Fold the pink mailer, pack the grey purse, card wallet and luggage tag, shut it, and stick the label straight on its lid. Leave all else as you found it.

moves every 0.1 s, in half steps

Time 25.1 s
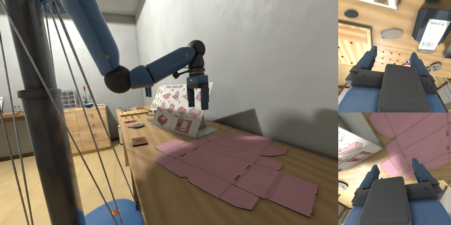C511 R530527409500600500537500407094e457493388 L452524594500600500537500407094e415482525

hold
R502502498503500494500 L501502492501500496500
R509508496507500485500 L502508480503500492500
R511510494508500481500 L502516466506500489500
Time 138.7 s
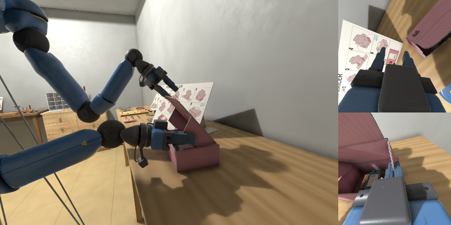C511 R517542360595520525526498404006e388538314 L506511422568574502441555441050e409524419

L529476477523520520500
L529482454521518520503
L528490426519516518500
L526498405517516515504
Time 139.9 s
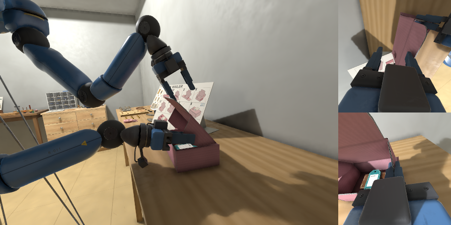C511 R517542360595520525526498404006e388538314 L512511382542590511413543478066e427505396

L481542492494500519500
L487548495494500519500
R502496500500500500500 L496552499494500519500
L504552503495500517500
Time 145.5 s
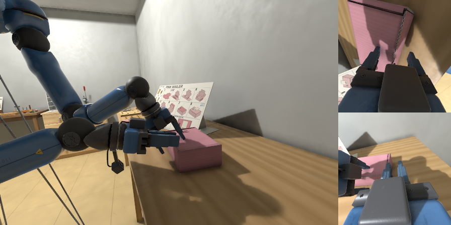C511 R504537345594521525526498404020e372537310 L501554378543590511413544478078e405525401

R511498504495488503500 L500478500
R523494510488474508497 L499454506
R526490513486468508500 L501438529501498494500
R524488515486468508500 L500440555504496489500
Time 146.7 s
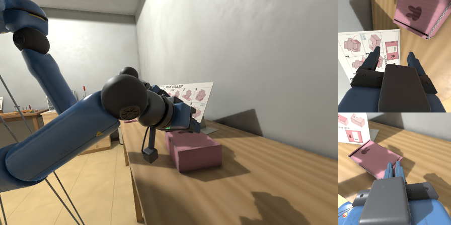C511 R518532352557548567581485443010e411535313 L499531425566571524433571478076e392532416

R521490508486468510500 L469498600506496487495
R521492508486468510500 L463504599505496487492
R521492508486468510500 L459506600504496489500
R521490508486468508497 L457508600504496489496
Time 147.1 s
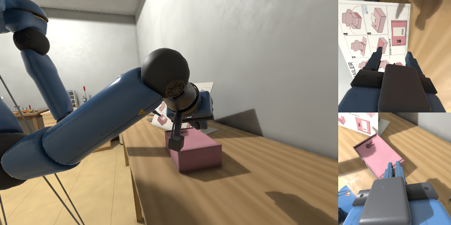C511 R522530354538557573592486463010e429528313 L492531444572564528440577479067e381536421

R521490506486468508500 L458508598504496489500
R521490506486468508500 L458508598506496489495
R521490506486468510500 L458508598506496489500
R521490506486468510495 L457508600504498489496
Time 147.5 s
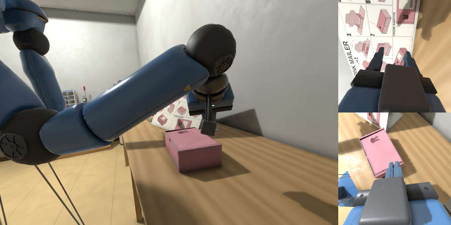C511 R528528355512567573599491492004e446517313 L482533469577556532448583481058e371537422

R522490504486468508500 L457508600504498489500
R520490504486468508500 L458508598506496489496
R520490502484470507500 L458508598506496489500
R520490502486472508500 L458506598504496489496
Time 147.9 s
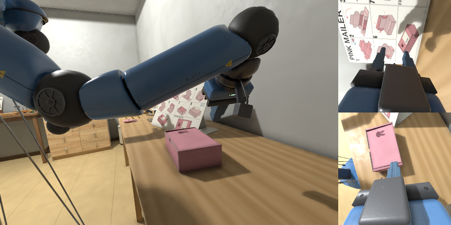C511 R532526356491575566599497517000e460502316 L472535491581548535456588483050e367538424

R512492502493482505500 L457506600504496489500
L457508600504496489496
L456508598504496489500
L456506598506496489495
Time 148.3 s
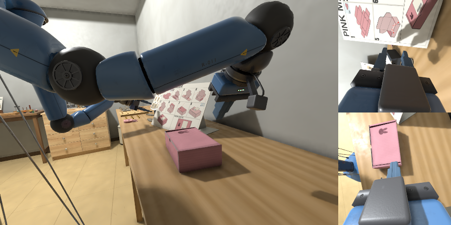C511 R534525356484576562597500525000e465495317 L463537513584539539464592484042e368537429

L456508598506496489500
L457508600504496489496
L457508600504496489500
L459508598504496491497
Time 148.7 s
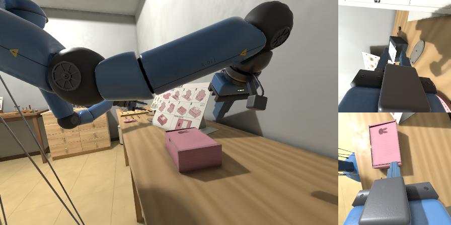C511 R534525356484576562597500524000e465495317 L453539535586530542473595487033e370535439

L475512589503496492500
L496516579503498492500
L520522557
L535524533
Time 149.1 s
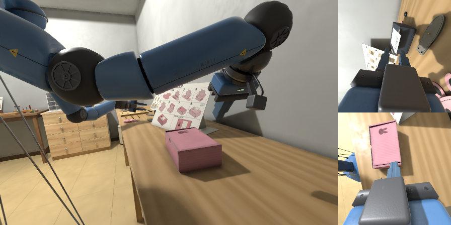C511 R534525356484576562597500524000e465495317 L452543552587524543478597489030e373531452

L528514511
hold
hold
hold
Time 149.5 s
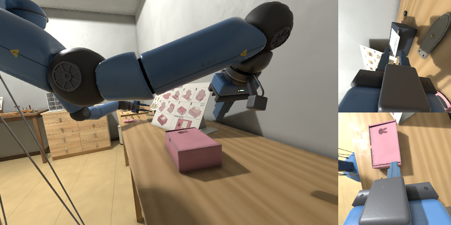C511 R534525356484576562597500524000e465495317 L455544554587525544478597489030e375529454

hold
hold
L513506508
L525510517
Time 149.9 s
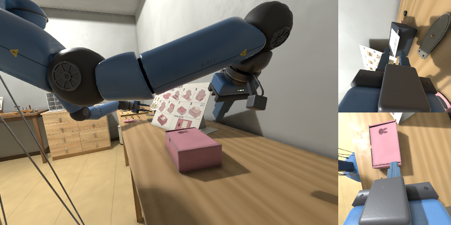C511 R534525356484576562597500524000e465495317 L457545555587525544478597489030e376529455

L531510518
L532510516
L530508514
L524504513
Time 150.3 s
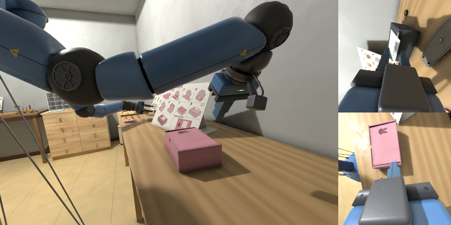C511 R534525356484576562597500524000e465495317 L464547558587525543478597489030e380525460

L513502506500498498500
hold
L498500500500500500500
L498498500500500500470
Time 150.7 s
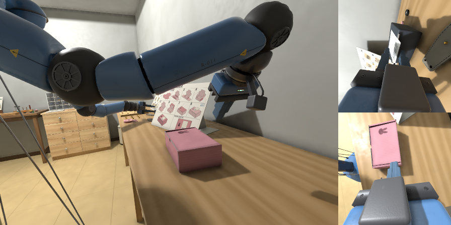C511 R534525356484576562597500524000e465495317 L465548559587524544479597489030e381525461

hold
L500500500
hold
hold
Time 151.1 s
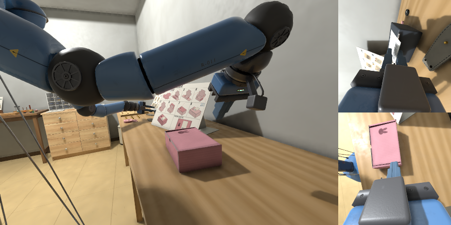C511 R534525356484576562597500524000e465495317 L465548559586524544479597489010e381525461

hold
hold
hold
hold
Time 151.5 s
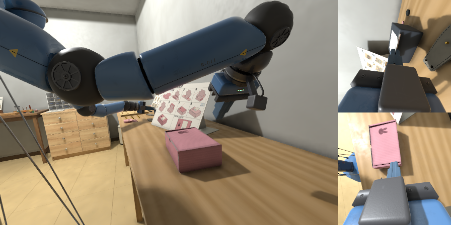C511 R534525356484576562597500524000e465495317 L465547559587523544479597489000e381524461

hold
R498498502
hold
hold
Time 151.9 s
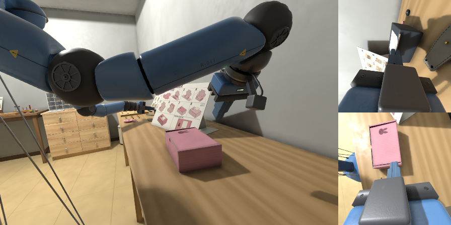C511 R534525356484576562597500524000e465496317 L465547559587523544479597489000e381525461

hold
L485494493
L470484484
L454466475
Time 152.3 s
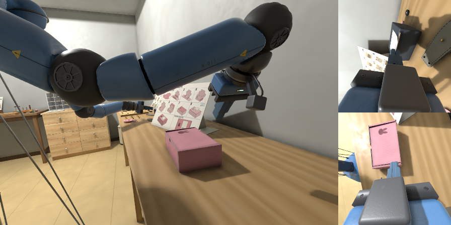C511 R534525357484577562597500524000e465496317 L461545557586524544479597489000e379526459

L450448472
L449444468
L453448459500502500500
L461460438498502502500
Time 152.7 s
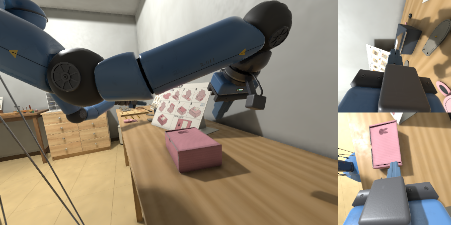C511 R534525357484576562597500524000e465496317 L450534549586524544478597489000e373531450

L469472415496504501500
L473480402
L474484398496504499500
L477486396496506501500
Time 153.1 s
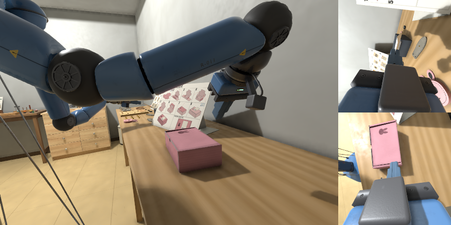C511 R534525356484576562597500524000e465496317 L444530527587527541477596486000e367536434

L481486395496506501500
L491490397496506501500
L502492399496506501500
L519494400496506501500
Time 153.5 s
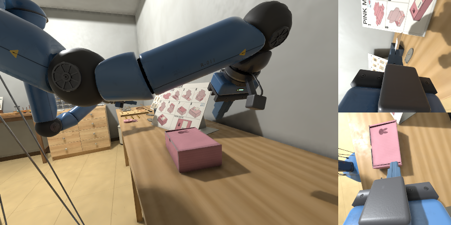C511 R534525357484576562597500524000e465496317 L443527505588529537475595484000e360538417

L533496400497506504500
L542498402497504506500
L546500403497504506500
L550500404502506502500
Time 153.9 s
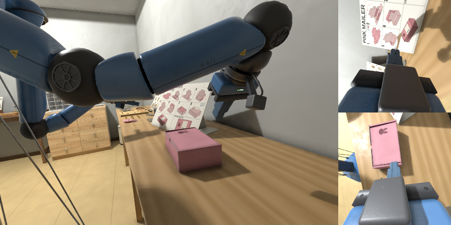C511 R534525356484576562597500524000e465496317 L452527483588533534471594483000e352537408

L552502406506506499500
L552504406507504497500
L554504406505504497500
L554504408505506497500
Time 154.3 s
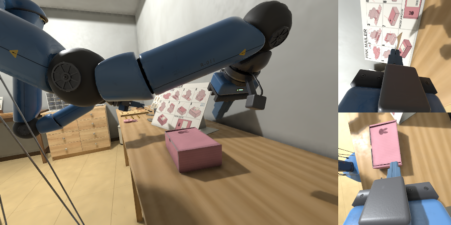C511 R534525356484576562597500524000e465496317 L464528462589531533472595488000e344536409

L556506409505506497500
L556506409503506496500
L556506407503504496500
L556504407503504496500
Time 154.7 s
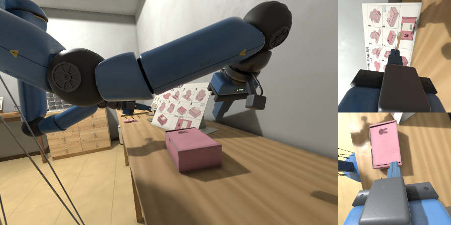C511 R534525357484577562597500524000e465496317 L476529442591527531474596492000e346537416

L554504408501506496500
L554506408
L556506409500504498500
L556504409500504500500
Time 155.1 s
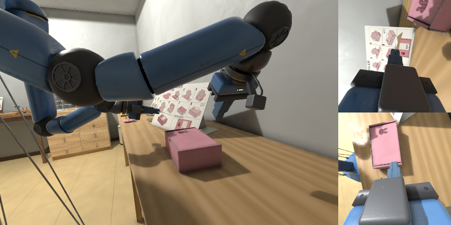C511 R534525357484577562597500524000e465496317 L488531421592525529476597493000e357538419

L554504408500506500500
L554506408500506500500
L554506408500504500500
L551504412500504500500
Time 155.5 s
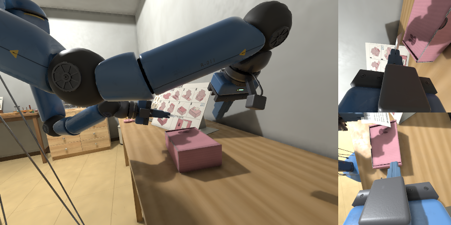C511 R534525357484577562597500524000e465496317 L499532404593525527476597494000e372537414

L546504417500506500500
L537506421
L530506426
L522506437
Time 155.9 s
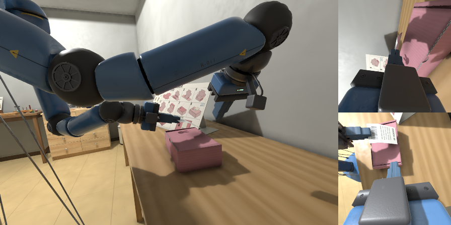C511 R534525356484576562597500524000e465496317 L508533384594525524476597495000e383535407

L515506450
L507504471
hold
hold
